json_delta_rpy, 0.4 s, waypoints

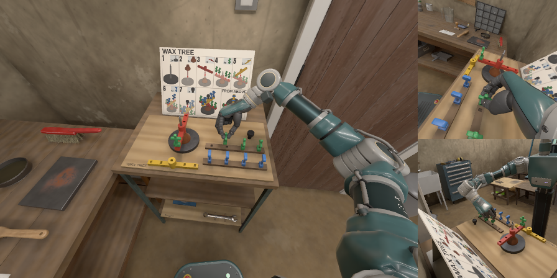R 518 -104 953, -35 14 -93, 26 96 5, 3, tips 15 39 124, 24 56 126, 6 57 125, -10 40 60, -21 39 54. Camera 132 -10 1374, 66 -5 -75, -8 -100 0

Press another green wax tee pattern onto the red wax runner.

{"arm": {"position": {"x": 0.4, "y": 30.6, "z": 21.3}, "rotation": {"roll": 0.0, "pitch": 0.1, "yaw": -17.0}, "grip": 0.00, "thumb": {"thumb_x": 2.0, "thumb_y": 21.4, "thumb_z": -8.2}, "index": {"index_x": -2.5, "index_y": -10.7, "index_z": -4.1}, "middle": {"middle_x": -0.6, "middle_y": -9.6, "middle_z": -4.5}, "ring": {"ring_x": 0.0, "ring_y": 1.8, "ring_z": -3.6}, "little": {"little_x": -0.3, "little_y": 1.8, "little_z": -3.2}}}
